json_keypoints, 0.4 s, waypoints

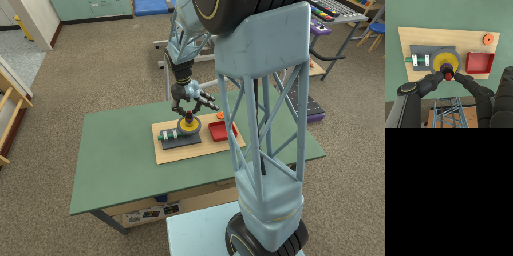R 604 71 1000, 1 -11 -99, 0 -99 11, 24, tips 0 -25 176, 30 123 159, 0 22 178, -30 123 159. Base. Head -13 51. Camera 14 187 1627, 61 -14 -78, -22 -98 0
{"arm": {"points": [602.7, 84.7, 1119.1, 603.8, 92.9, 997.4, 603.6, 49.3, 1002.4], "thumb": [0.0, -24.8, 175.6], "index": [30.3, 122.8, 158.8], "middle": [0.0, 22.3, 178.1], "ring": [-30.3, 122.8, 158.8]}, "base": [0.0, 0.0, 0.000], "head": [-0.219, 0.895]}

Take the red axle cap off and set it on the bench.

{"arm": {"points": [602.8, 84.9, 1118.9, 603.9, 88.5, 997.7, 603.8, 54.0, 1001.6], "thumb": [0.0, -21.2, 175.6], "index": [30.3, 125.3, 156.4], "middle": [0.0, 17.8, 178.1], "ring": [-30.3, 125.3, 156.4]}}
